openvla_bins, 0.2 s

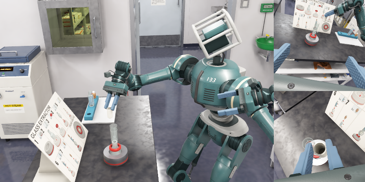R -129 77 1294, -29 93 -24, -90 -17 41, 25. L 337 53 1094, -89 21 39, 24 -53 82, 110. Base. Camera 887, -3 -90 -43

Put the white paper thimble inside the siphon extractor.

136 135 107 128 120 124 54 128 128 128 128 128 128 255 128 128 128
